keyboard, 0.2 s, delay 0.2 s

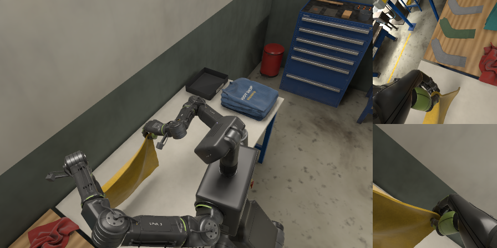R -241 951 819, -36 91 22, -77 -42 47, 0, tips 15 43 122, 21 57 124, 4 56 124, -13 53 122, -28 55 109. L -441 949 508, -15 90 40, -32 -43 84, 0, tips 14 -43 122, 21 -57 125, 4 -56 124, -13 -53 121, -28 -55 109. Base. Camera 1294, -4 73 69, 100 6 0

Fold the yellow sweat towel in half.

-
